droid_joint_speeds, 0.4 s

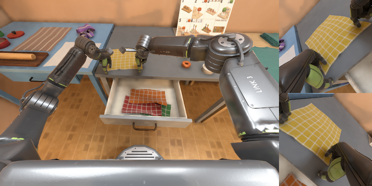R joints 96 9 -110 67 -105 56 -118, 617 4 858, -9 0 -100, 99 11 -9, 30, tips 15 16 125, 15 79 125, 6 43 74, -10 40 66, -21 39 60. L joints 57 31 -43 82 46 -81 21, 608 201 857, -9 -1 -100, -98 19 9, 29, tips 15 -16 124, 15 -76 125, 6 -44 74, -10 -41 66, -21 -39 60. Torso joints 350. Base. Head 0 54. Camera 97 1 1308, 58 0 -82, 0 -100 0

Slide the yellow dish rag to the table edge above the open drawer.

[0.06, 0.09, -0.03, 0.30, -0.10, 0.05, 0.23, 0.70, 0.000, 0.000, 0.000, -0.001, -0.001, 0.003, 0.000, 0.000, 0.000, 0.000, 0.000, 0.000, 0.000, 0.000, 0.000, -0.09, 0.09, 0.02, 0.23, 0.00, -0.06, 0.10, 0.72, 0.000, 0.000, 0.000, 0.000, 0.000, 0.000, 0.000, 0.000, 0.000, 0.000, 0.000, 0.000, 0.000, 0.000, 0.000, 0.000, 0.000, 0.000, 0.000, 0.00, 0.00]
